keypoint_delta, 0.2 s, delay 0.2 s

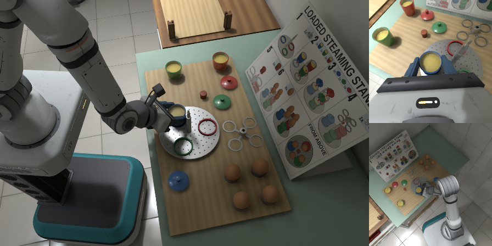R -51 706 474, 58 66 48, 64 0 -77, 56. Camera 770, -3 85 52, 100 4 0

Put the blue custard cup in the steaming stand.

R500500500491500511510500488
